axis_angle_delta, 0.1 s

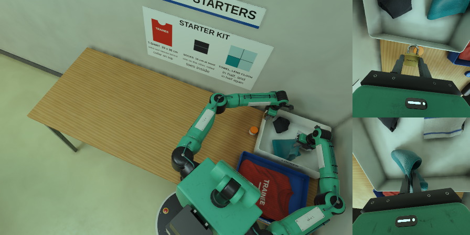R 748 -122 982, -7 18 -98, 42 -89 -19, 8. L 755 135 1022, 0 0 -100, -91 -41 0, 39. Base. Camera -204 25 2303, 34 34 -88, 74 -67 3

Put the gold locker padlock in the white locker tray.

right position: 0.6 -1.3 -1.0; rotation: 0.82 0.48 -0.33 1.5; gripper: 0.4
left position: 0.0 0.0 0.1; gripper: 3.0
base: 0.0 0.0 0.0
